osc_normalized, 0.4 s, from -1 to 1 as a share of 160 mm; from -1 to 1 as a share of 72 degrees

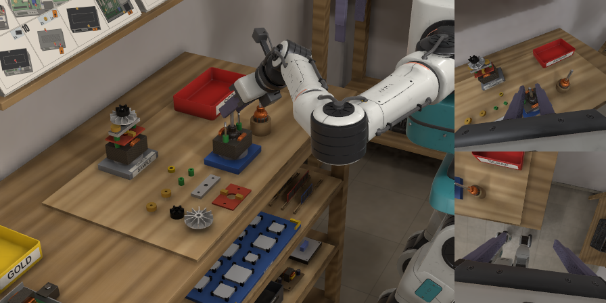R 355 -153 205, 0 0 -100, 0 -100 0, 128. L 485 233 139, 66 -27 -71, -38 -93 0, 28. Base. Camera -198 1517 955, 40 -74 -54, -89 -46 -3

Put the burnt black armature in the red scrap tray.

[0.000, 0.000, 0.000, 0.000, 0.000, 0.000, -1.00, 0.001, -0.002, -0.001, 0.000, 0.000, 0.000, 0.99, 0.000, 0.000, 0.000]
